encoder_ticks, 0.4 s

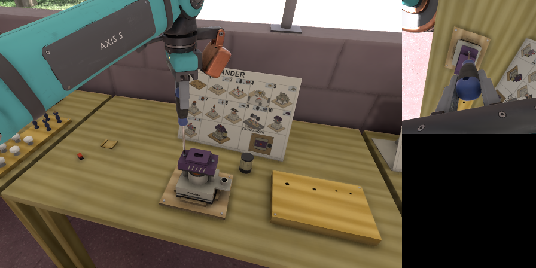R joints 8 -6 84 0 101 41, 575 -75 1161, 0 0 -100, 76 65 0, 31. Camera 138 -316 1434, 73 32 -60, 41 -91 1
2141,1985,3007,2045,3196,2514,31

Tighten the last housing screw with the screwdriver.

2141,1986,3006,2047,3196,1818,22
